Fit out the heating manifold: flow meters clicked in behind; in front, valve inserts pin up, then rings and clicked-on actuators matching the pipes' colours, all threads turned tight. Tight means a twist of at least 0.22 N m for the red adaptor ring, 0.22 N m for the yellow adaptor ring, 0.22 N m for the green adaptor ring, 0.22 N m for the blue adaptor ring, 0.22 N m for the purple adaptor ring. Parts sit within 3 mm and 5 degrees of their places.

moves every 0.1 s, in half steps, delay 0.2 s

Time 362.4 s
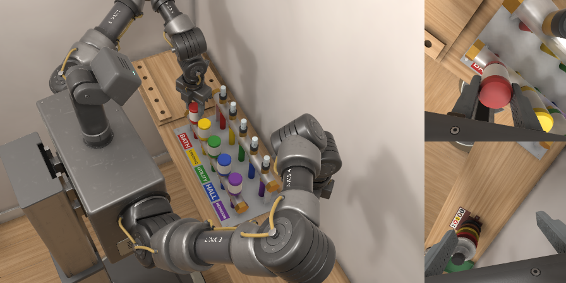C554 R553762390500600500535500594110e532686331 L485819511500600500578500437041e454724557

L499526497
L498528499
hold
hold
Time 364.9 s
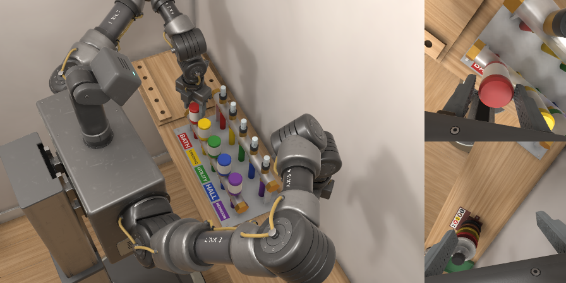C554 R553762390500600500535500594110e532686331 L485819511500600500578500437054e454724557

L500478500
L500454500
L497430497
L491416496
L482412492
L473418488e456436491
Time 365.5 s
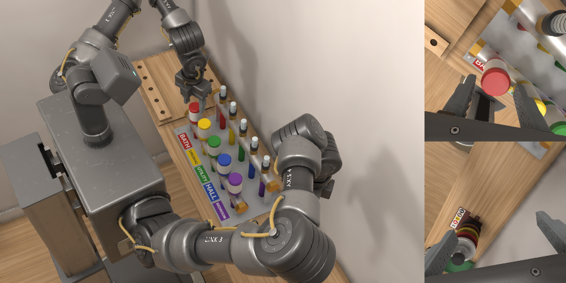C554 R553762390500600500535500594110e532686331 L485811511500600500578500437054e451718556

L470438489
L474456490
L485480493
L496494498
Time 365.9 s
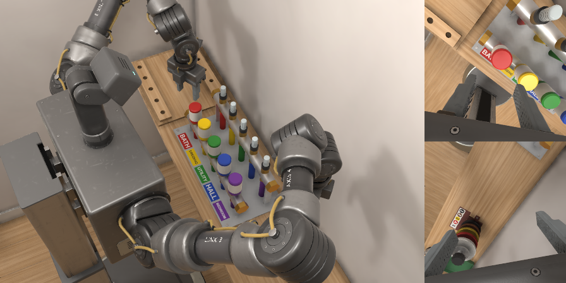C554 R553762390500600500535500594110e532686331 L480794509501600501578500437054e443705554

hold
hold
hold
hold
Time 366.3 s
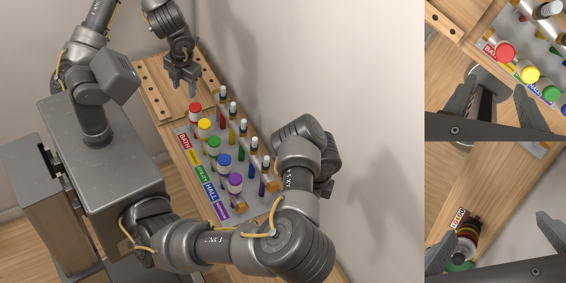C554 R553762390500600500535500594110e532686331 L478791508500600500578500437054e441704554

hold
hold
hold
hold
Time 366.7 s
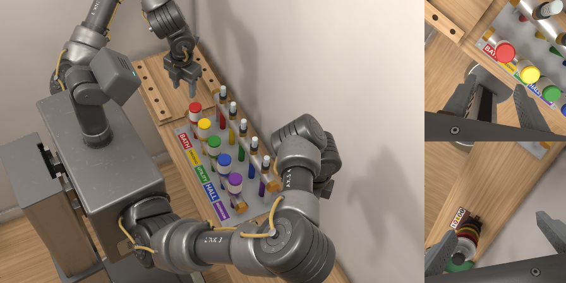C554 R553762390500600500535500594110e532686331 L478791508500600500578500437054e441704554

hold
hold
hold
hold
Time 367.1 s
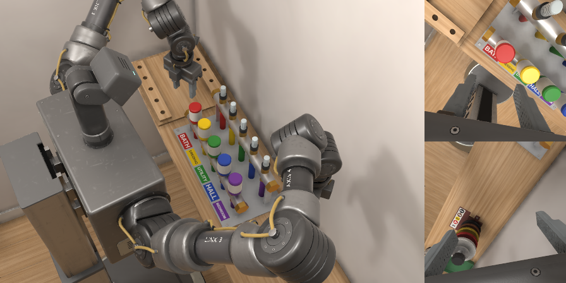C554 R553762390500600500535500594110e532686331 L478792508500600500578500437054e441704554

hold
hold
hold
hold
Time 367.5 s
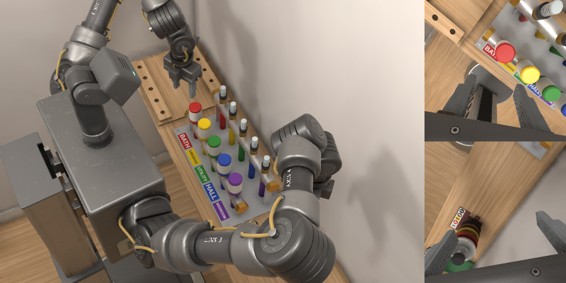C554 R553762390500600500535500594110e532686331 L478792508500600500578500437054e441704554

done
